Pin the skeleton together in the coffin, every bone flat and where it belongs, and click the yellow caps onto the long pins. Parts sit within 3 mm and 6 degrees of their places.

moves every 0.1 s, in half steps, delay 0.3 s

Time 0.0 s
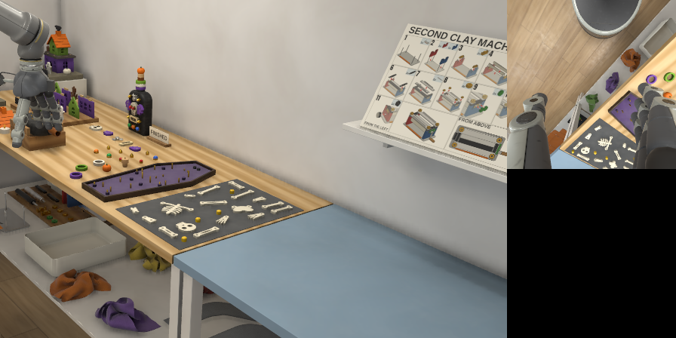C519 R355635689500600500517500599152t500408676i530590678m500590678r470590678e265543723

hold
Ri500503499r500503499
Ri500513494r500513494
Ri500520490r500520490
Ri500528483r500528483
Ri500521485r500521485
Ri500511491r500511491
Ri500505496r500505496
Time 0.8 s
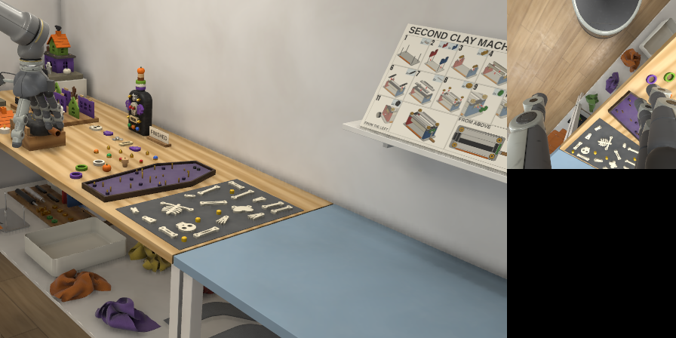C519 R355635689500600500517500599152t500408676i530606671m500590678r470606671e265543723

hold
Rt500501500i500507494m500499500r500507494
Rt500509500m500491500
R500502500t500512500i500503497m500488500r500503497
Rt500511499m500489499
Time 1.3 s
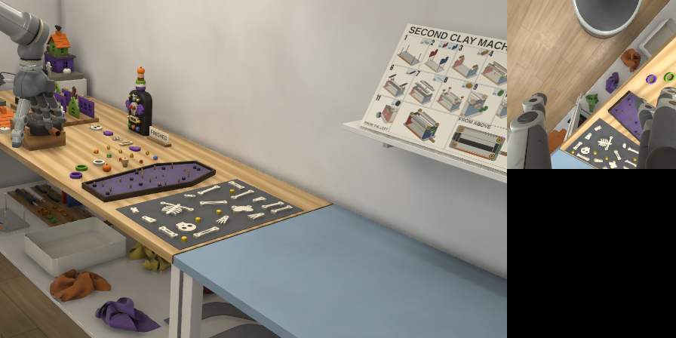C519 R355635689500600500517500599152t500407676i530621661m500590678r470621661e265543723

Rt500509499m500490499
Rt500507500m500489500
Rt500507500m500488500
Rt500507500m500488500
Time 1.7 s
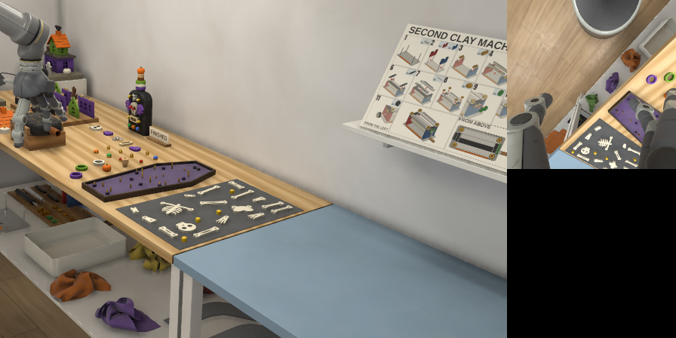C519 R355635689500600500517500599136t500419676i530624657m500578678r470624657e265543723

Rt500507500m500488500
Rt500508500m500488500
Rt500508499m500488500
Rt500509499m500488497 B501500499
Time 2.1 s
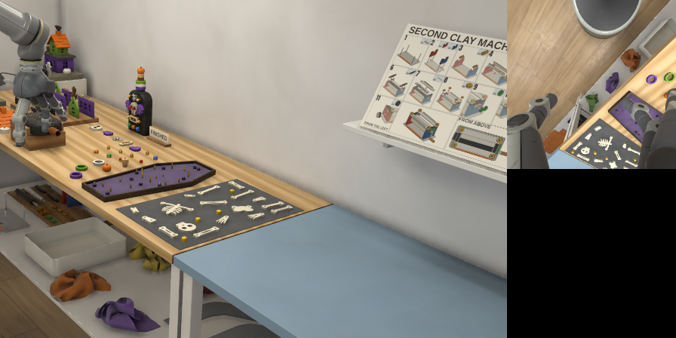C519 R355635689500600500517500599114t500427676i530625657m500564678r470625657e265543723

Rt500509500m500488492 B503500495
Rt500509500m500487486 B508500487
Rt500510500m500495492 B513500478
Rt500510500m500496493 B518499469
